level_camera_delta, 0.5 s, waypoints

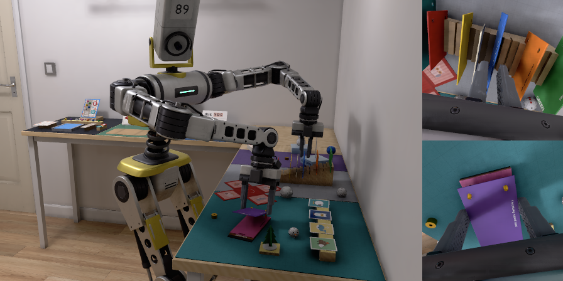R 132 468 1076, -12 96 -25, 89 0 -46, 69. L 350 401 1419, -4 100 1, 97 4 -22, 14. Base. Camera 512, 0 24 97, 100 0 0

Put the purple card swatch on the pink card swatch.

R500514500513500493492 L500507500 B500500500
